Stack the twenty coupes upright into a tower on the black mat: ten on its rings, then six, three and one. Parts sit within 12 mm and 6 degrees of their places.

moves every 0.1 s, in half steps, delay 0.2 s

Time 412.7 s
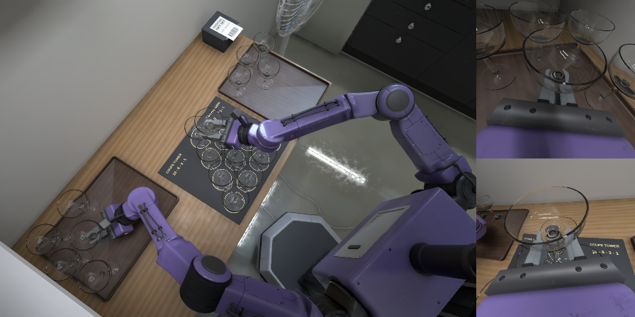C572 R483692338414543527530500595036e610646340 L396718254422542454449500586011e490650230

R572474481500502500500 L564442535500504500500
R585470484500504500500e562460524 L582438547500510500500
R595476504500508500500e572462527 L598438556500514500500
R597484530500512500500e580468527 L606442559500518500500
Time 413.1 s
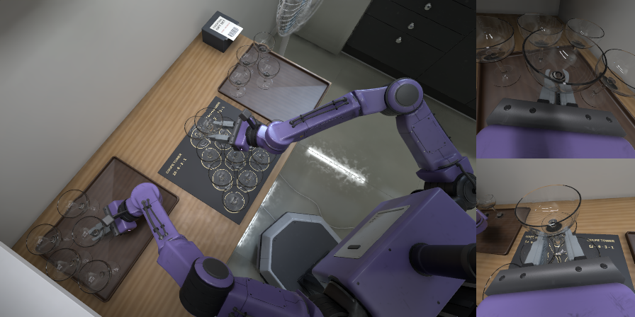C572 R490689336414542527530500595036e616643343 L401712257421542455450500587011e491643229

R594496558500516500500 L609446564500520500500
R587506578500520500500 L611450568500524500500
R580510590500524500500 L612454571500526500500
R576512595500526500500 L612458571500528500500e542442507
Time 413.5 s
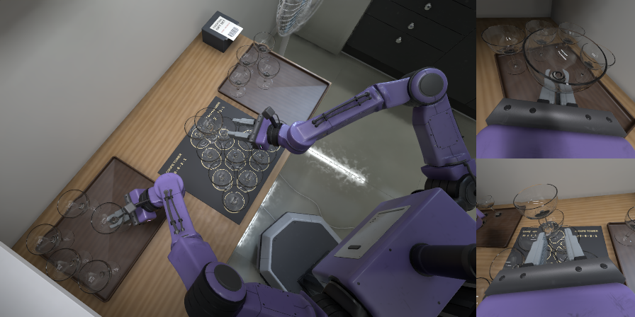C572 R506685338415542532535500594036e628637348 L418702266417542463459500591011e496629227

R574510598500528500500 L614462571498528499500
R573510600500528500500 L616462572498530499500
R573510600498530499500 L618464573498530499500
R571510598498528499500 L615466574500530500500
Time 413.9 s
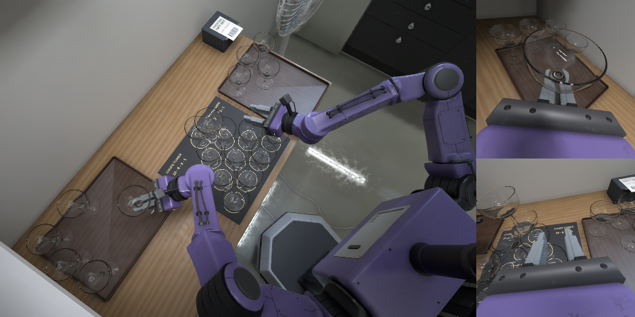C572 R519687354420542544548500588036e640638351 L437695278412542476474500596011e503619227

R571510598500526500500 L615470574500528500500
R571508598500524500500 L618470573500526500500
R571510598501522498500 L619472572500524500500
R570508597501520498500 L619472572500522500500
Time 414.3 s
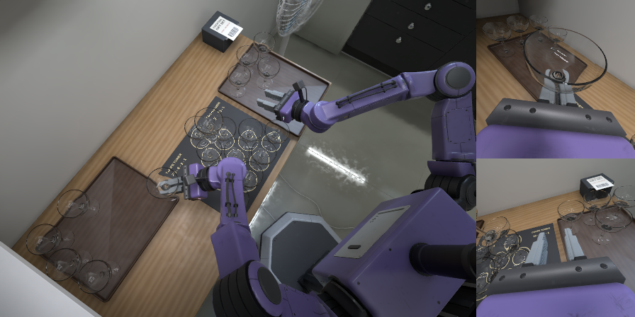C572 R531689370428542555561501579036e649639353 L456689290410542491490500600011e510613229

R566510592500518500500 L619474572500518500500
R559512582500514500500 L618474569500514500500e554484545
R547516568500510500500 L612476564500510500500e557486548
R535518554 L604480558500508500500
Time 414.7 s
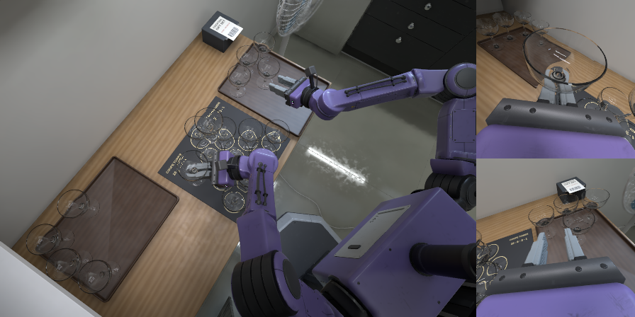C572 R543690386435542564570500571036e658641354 L476684301409542503503500600011e517609234

R519514534500504500500 L588486546
R507510520 L568492536
R500506507 L540500523501502498500
L517506510
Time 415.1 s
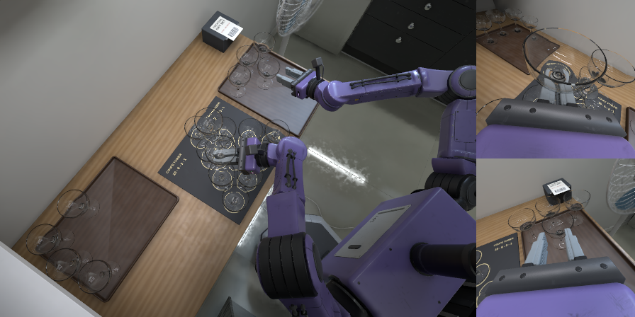C572 R550693396438542566573500568036e663644354 L494681311409542507508500600011e526608242

hold
hold
R500500500
hold
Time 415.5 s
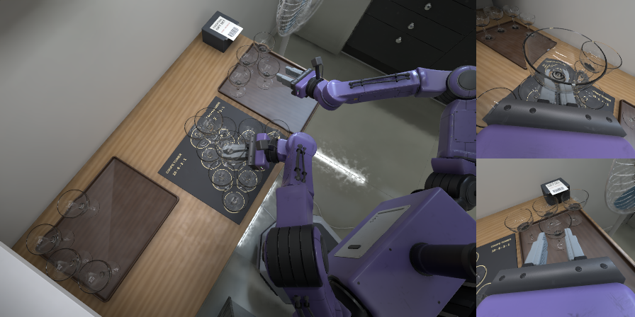C572 R550694397439542567574500567036e663644354 L499681314410542508509500600011e528608245

hold
R499532502 L492512504
R495566504 L487524508
R482598517 L482534511
R469606534 L480538513
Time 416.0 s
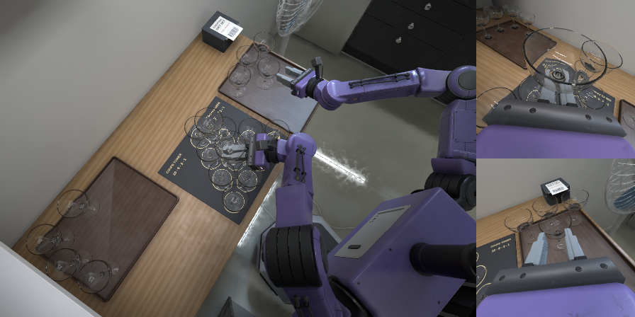C572 R550695397439542567574500567036e662645354 L498682314410542508509500600011e528609245

R453594550 L480536513
R447572558 L483532510
R448546553 L488524506
R456530545 L492516504
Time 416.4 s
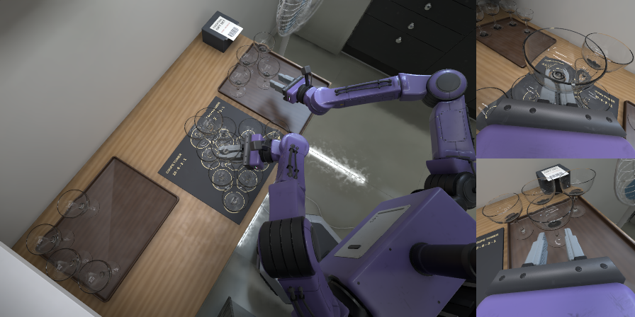C572 R545711402439543567574500567036e655653356 L495688316410542508509500600011e526612248

R469514532 L496508502
R479506522
R489500512 L500502500
hold
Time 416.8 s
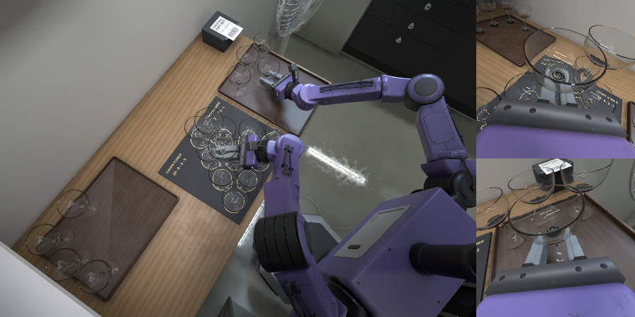C572 R538718410439543567574500567036e645658356 L493691317410542508509500600011e525615250

hold
R500500500500500500464 L500500500500500500525
hold
hold
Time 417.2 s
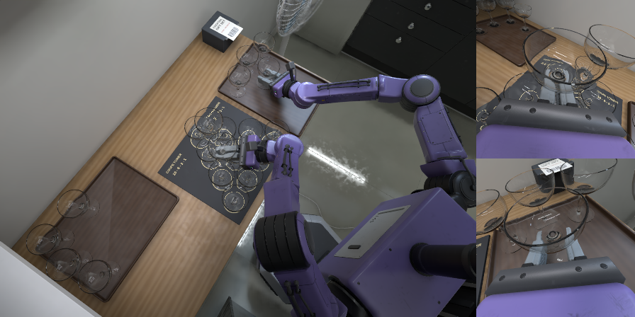C572 R536718412439542567574500567036e643658356 L493691317410542508509500600011e525615250

hold
hold
hold
hold
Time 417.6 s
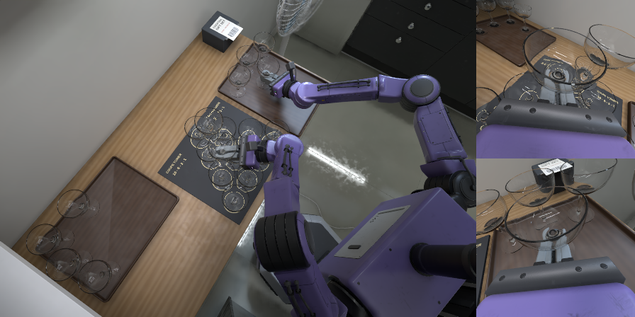C572 R536718412439542567574500567010e643658356 L493691317410542508509500600011e525615250

hold
L501500498
R500494500 L508498499
R501488498 L521494498
R502476494 L541486496
R505466486 L559476494
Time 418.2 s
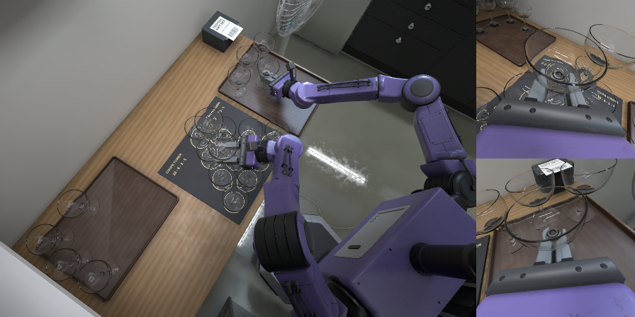C572 R536718412439542567574500567010e643658356 L494691317410542508509500600036e525615250

R507456478502498501500 L579460492500496500500
R508450469 L591444488500490500500
R507448460500496500500 L585422484499482502500
R503448452500494500500 L567402478499474502500
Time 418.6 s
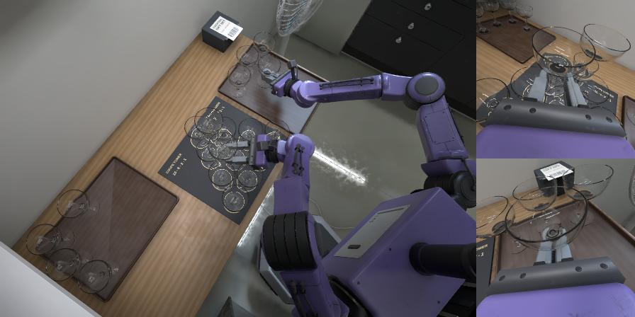C572 R537714410439542567574500568010e645655356 L502688316410542508509500600036e529612250

R500450447500492500500 L527390468499470502500
R495452444500492500500 L488388456500468500500e538456453
R493456442500492500500 L444402448500470500500
R490460440500490500500 L415418444500470500500
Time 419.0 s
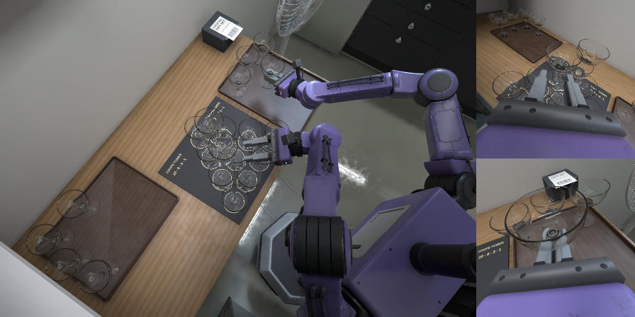C572 R538705403437542565572500570010e649650356 L514674313409541497497500600036e539606248

R487464438500490500500 L395440444499474502500
R485466436500490500500 L385456446499476502500
R484466435500490500500 L379472452500480503500
R484468435500490500500 L376482452500484503500
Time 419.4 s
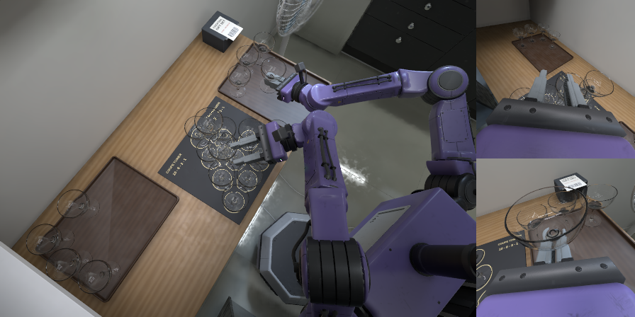C572 R536698393433542562568500573010e651645355 L502659304411542482480500598036e539601239

R481468436500490500500 L375494454499490502500
R479472434500490500500 L374502455499494502500
R476472435500490500500 L371510458
R476474435500490500500 L372516461500502500500
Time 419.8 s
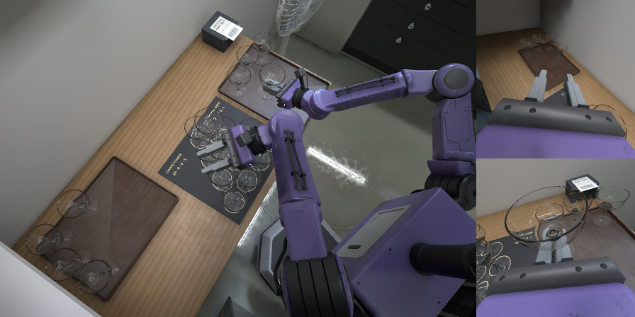C572 R533693382430542558564500577010e651642354 L482655297413541473470500595036e531601234

R475476434500488500500 L372524464500506500500
R475476434500488500500 L374530465500510500500
R473478432500486500500 L375536466502512501500
R472478434500486500500 L377542470502516501500
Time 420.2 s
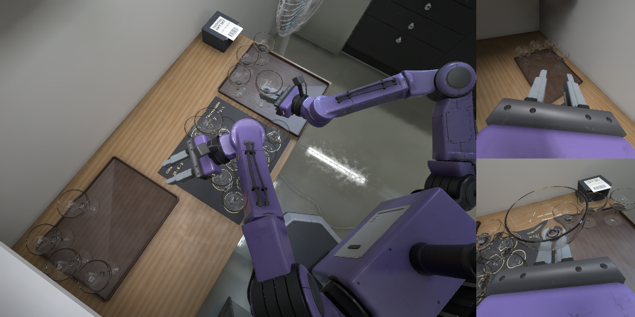C572 R529689372427542553559500581010e649639353 L460657290413541472470500595036e521604228

R470480433500484500500 L379550472500518500500e442538464
R469480434500484500500 L381554476500518500500
R469482434500482500500 L384562475500520500500
R469482434500482500500 L387568478501520498500
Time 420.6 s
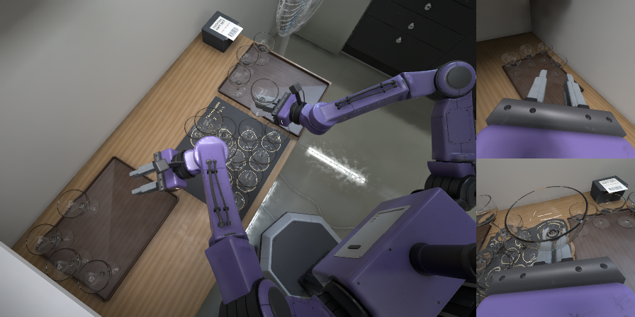C572 R525685360423542547552500585010e645636351 L439664285411541479477500597036e510610222

R468482433500482500500 L391576478501520498500
R468484433500484500500 L396580482501518498500
R468486439500486500500 L406582485500516500500
R469490444500486500500 L420582487502514501500
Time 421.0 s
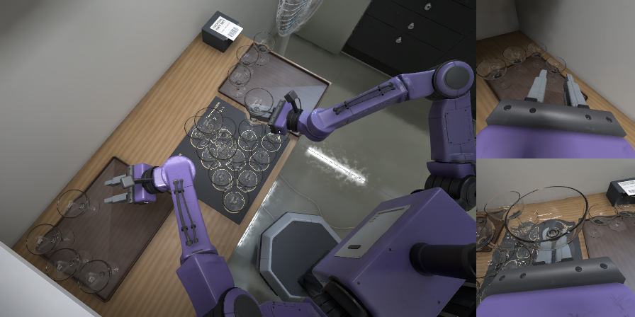C572 R519682350418542539544500590010e641634350 L420675281410542488487501599036e501618217

R474496455500488500500 L439574492502512501500
R478502466 L456560495502510501500
R486504482500494500500 L473540500
R490504493 L484524501
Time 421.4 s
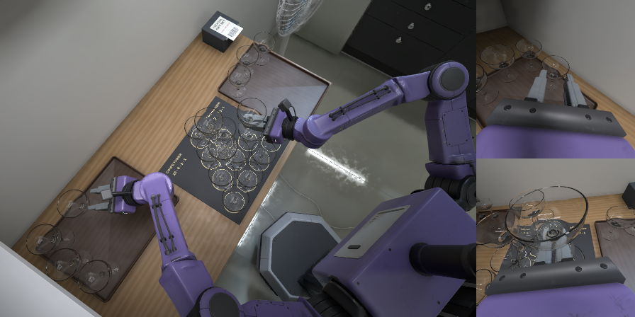C572 R514681340416542533536500593010e636633349 L405688279409542495494500600036e494629217

L493512502
hold
hold
R501500498
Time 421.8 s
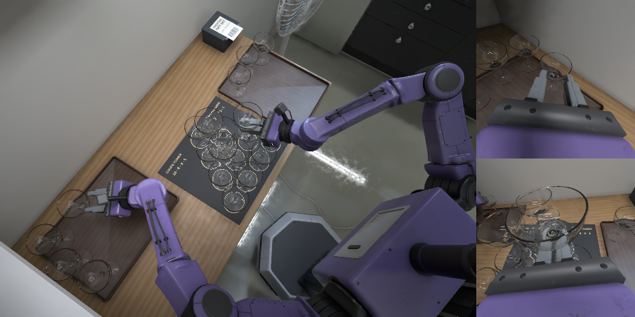C572 R511681338415543531534500594010e634634348 L401694278409542497497500600036e492633217

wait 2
R496510499 L500532500
R488522499 L493566500
R481534498e474516498 L474598498
R476540499e472516497 L451608498
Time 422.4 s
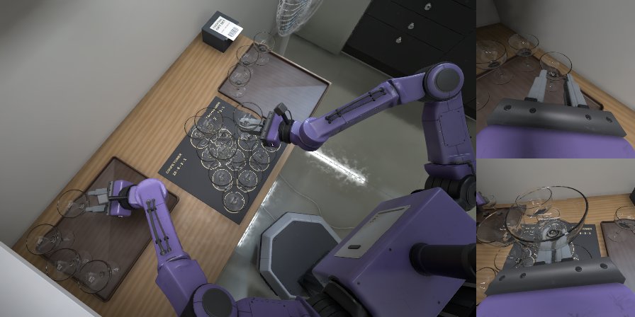C572 R511682338415542531534500594010e634634348 L402695279409542498497500600036e492633217

R476538499 L431596496
R481534498 L421572496
R487522498 L426546495
R494516498 L438528496500502500500
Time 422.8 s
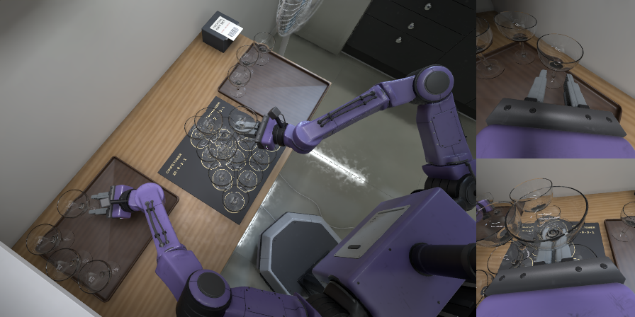C572 R508688338415543531534500594010e629637348 L395711279409542497497500600036e489645224

R496508499 L456514499
L470506500
hold
L493500500
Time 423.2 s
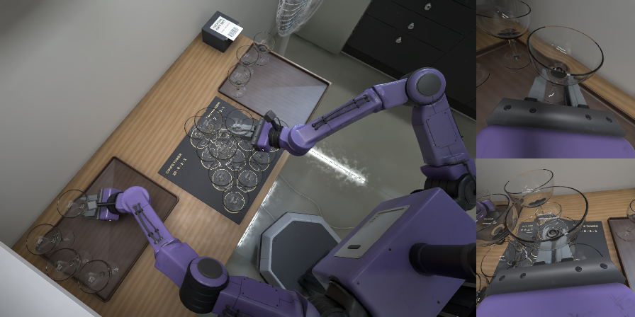C572 R506691337415543531534500594010e627639348 L384718278409542497497500600036e489657229

hold
R500500500500500500526 L500498500500500500464
hold
hold
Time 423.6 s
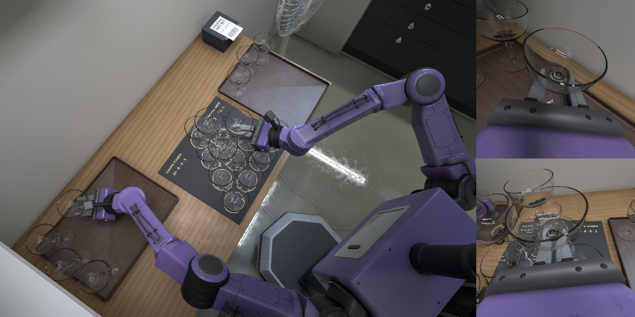C572 R506691337415542531534500594010e627639348 L382718278409542498498500600036e489659230

hold
R503500500
R507498498 L503490500
R514496495 L508480499
R524492491 L524464501
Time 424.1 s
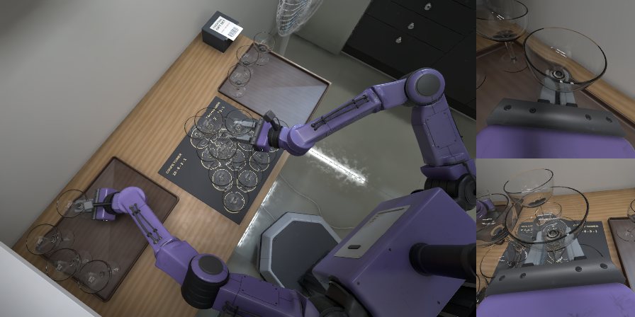C572 R506691337415542531534500594036e627639348 L382718278409542498498500600010e489659230

R537486488 L543450502
R550480483 L571440506
R562478481 L592436507500502500500
R569476482500502500500 L610440510e518404459
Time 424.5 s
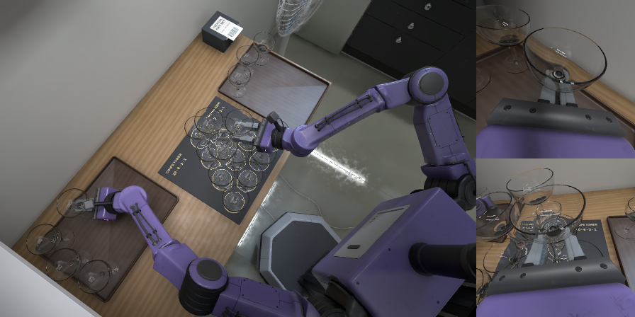C572 R509691336415543531534500594036e629638348 L385714278409542498498500600010e489653227

R569476492 L622444511
R557484520500504500500 L626450512500502500500
R543496550500506500500 L629454514
R524504571500508500500 L631458516498502499500
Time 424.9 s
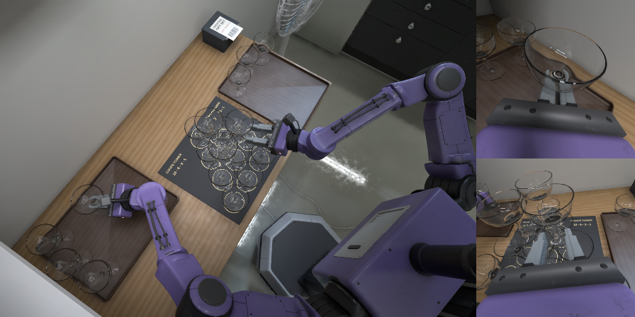C572 R519687333415542531534500594036e638635350 L401704280409542499499500600010e491637220

R513510580500510500500 L631460516498502499500
R505510584500510500500 L631462516498504499500
R501510586500512500500 L632464517
R501508586500512500500 L632468517500504500500
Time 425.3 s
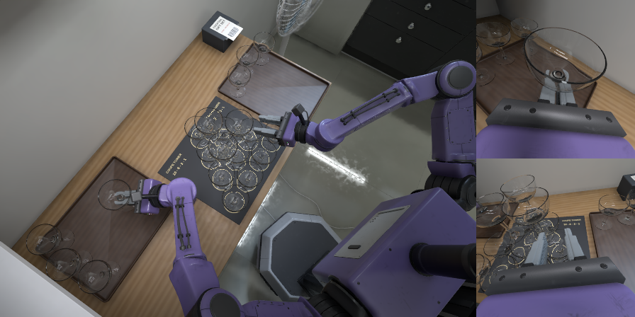C572 R525686343416542534538500593036e645636351 L423697282409542501501500600010e496626216

R501508586500512500500 L634470518e542448517
R501508586500512500500 L634472518500502500500e546450522
R499508584500510500500 L634472518500502500500
R499508584500510500500 L636472519498504499500
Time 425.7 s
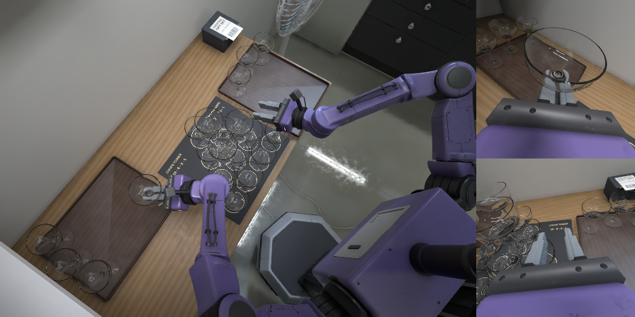C572 R525688357419542540544500590036e648638352 L445691285409542504504500600010e502617216

R499508584500508500500 L634472518
R500508583500506500500 L636474519498504499500
R500508583500504500500 L634476521
R502510577500504500500 L636478522500504500500
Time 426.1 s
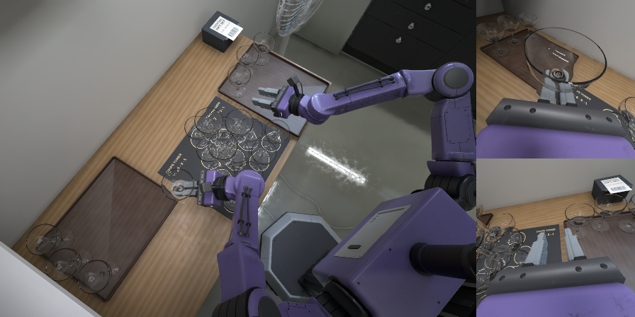C572 R525690371421543544549500587036e648640353 L467686287410542505506500600010e509610220

R503510570 L634480521
R501514556 L628482519
R499516542 L617484518500502500500
R496514525 L598490516
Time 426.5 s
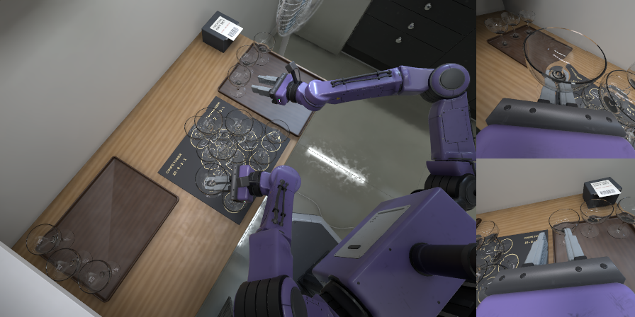C572 R525691384422543546551500586036e648642354 L490682291410542507508500600010e518605226

R496510512 L576496512
R496504505 L547504508
L521508506
hold
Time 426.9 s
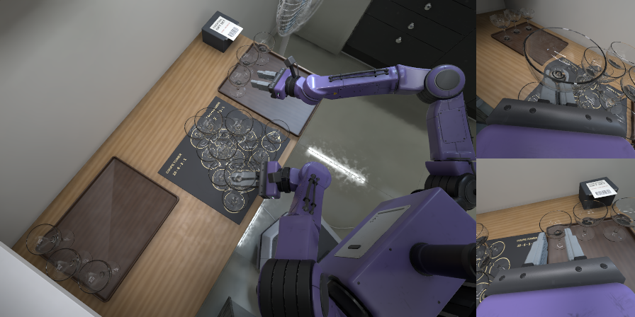C572 R525694390422543546551500586036e647644354 L507680293410542508509500600010e525603233

L500504500
R500500500
hold
L500500500
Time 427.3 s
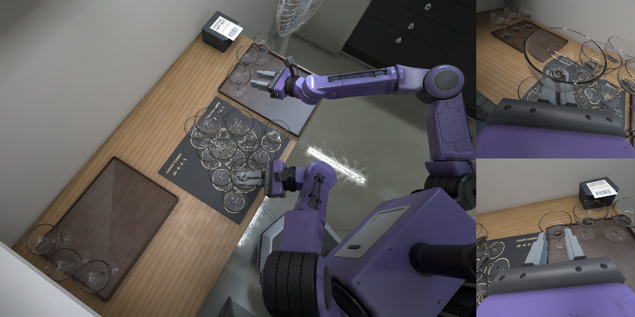C572 R525694390422543546551500586036e646644354 L509681294410542508509500600010e526604235

hold
R500518500 L496506502
R497548500 L491516506e502506511
R487582508 L486528509e498510519
R468604519 L483536512
